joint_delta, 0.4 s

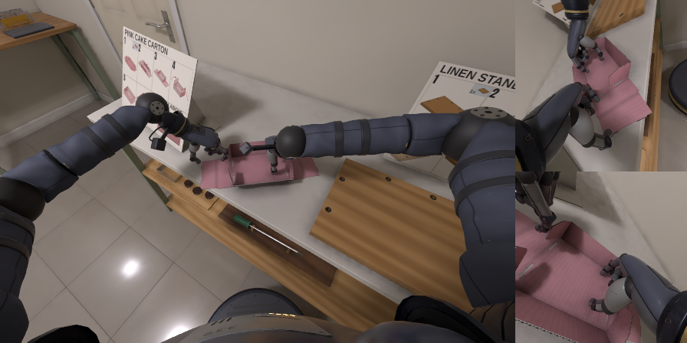R joints 85 34 -103 111 42 -69 86, 536 -79 17, 1 1 -100, 100 7 1, 35, tips 15 14 125, 15 83 126, 6 43 69, -10 41 61, -22 40 55. L joints 66 39 -69 86 97 -68 -47, 547 115 32, 0 0 -100, -7 100 0, 41, tips 15 -9 117, 15 -85 118, 6 -44 75, -10 -41 66, -22 -39 60. Torso joints 694. Base. Head -4 53. Camera 120 -5 518, 61 -4 -79, -7 -100 0

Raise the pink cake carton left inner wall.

R487497489493487505505515t500489500i500508499m500500503r500500502l501499502 L501495500491501498496501t500500500i500500500m500500500r500500499l500500500 T499 B500500500
